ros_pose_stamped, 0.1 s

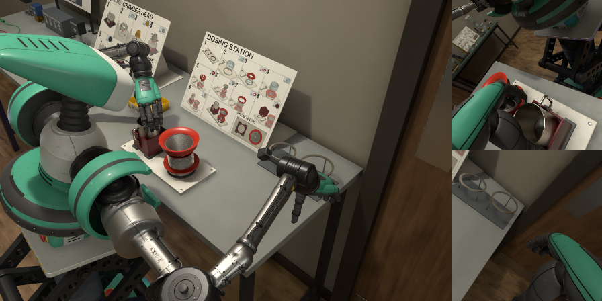R 472 -420 156, -1 0 -100, 99 11 -1, 96, tips 15 -10 123, 21 104 125, 4 104 126, -13 105 122, -28 103 103. L 359 189 128, 1 1 -100, 38 92 1, 90, tips 15 6 124, 21 -99 125, 4 -99 126, -12 -99 122, -27 -97 106. Base. Camera -152 -876 957, 48 60 -64, 78 -62 0
right_pose: {position: {x: 0.4716, y: -0.4200, z: 0.1562}, orientation: {x: -0.666, y: -0.746, z: 0.003, w: 0.001}}
right_gripper: {position: 0.0960}
right_thumb: {thumb_x: 0.0154, thumb_y: -0.0105, thumb_z: 0.1234}
right_index: {index_x: 0.0211, index_y: 0.1037, index_z: 0.1246}
right_middle: {middle_x: 0.0043, middle_y: 0.1042, middle_z: 0.1256}
right_ring: {ring_x: -0.0126, ring_y: 0.1047, ring_z: 0.1216}
right_little: {little_x: -0.0284, little_y: 0.1033, little_z: 0.1029}
left_pose: {position: {x: 0.3594, y: 0.1894, z: 0.1284}, orientation: {x: 0.195, y: 0.981, z: 0.006, w: 0.004}}
left_gripper: {position: 0.0898}
left_thumb: {thumb_x: 0.0153, thumb_y: 0.0057, thumb_z: 0.1244}
left_index: {index_x: 0.0206, index_y: -0.0990, index_z: 0.1252}
left_middle: {middle_x: 0.0038, middle_y: -0.0992, middle_z: 0.1256}
left_ring: {ring_x: -0.0123, ring_y: -0.0992, ring_z: 0.1217}
left_little: {little_x: -0.0275, little_y: -0.0967, little_z: 0.1062}
base: {forward: 0.0000, left: 0.0000, turn_left: 0.000}

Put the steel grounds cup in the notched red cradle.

right_pose: {position: {x: 0.4716, y: -0.4202, z: 0.1562}, orientation: {x: -0.666, y: -0.746, z: 0.003, w: 0.001}}
right_thumb: {thumb_x: 0.0153, thumb_y: -0.0111, thumb_z: 0.1236}
right_index: {index_x: 0.0211, index_y: 0.1043, index_z: 0.1245}
right_middle: {middle_x: 0.0044, middle_y: 0.1044, middle_z: 0.1256}
right_ring: {ring_x: -0.0125, ring_y: 0.1038, ring_z: 0.1218}
right_little: {little_x: -0.0285, little_y: 0.1034, little_z: 0.1030}
left_pose: {position: {x: 0.3464, y: 0.1795, z: 0.1608}, orientation: {x: 0.195, y: 0.981, z: 0.006, w: 0.003}}
left_gripper: {position: 0.0897}
left_thumb: {thumb_x: 0.0154, thumb_y: 0.0058, thumb_z: 0.1244}
left_index: {index_x: 0.0205, index_y: -0.0990, index_z: 0.1253}
left_middle: {middle_x: 0.0038, middle_y: -0.0990, middle_z: 0.1256}
left_ring: {ring_x: -0.0122, ring_y: -0.0994, ring_z: 0.1217}
left_little: {little_x: -0.0279, little_y: -0.0991, little_z: 0.1051}
